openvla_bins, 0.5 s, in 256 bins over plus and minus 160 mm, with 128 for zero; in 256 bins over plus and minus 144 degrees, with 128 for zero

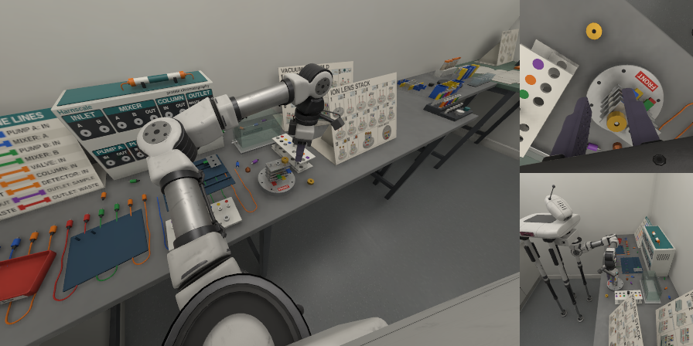R 130 -64 576, 0 70 71, -22 70 -68, 34. Base. Camera 505, 0 -70 -72

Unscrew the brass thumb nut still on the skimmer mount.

97 127 134 128 141 141 78 128 128 128
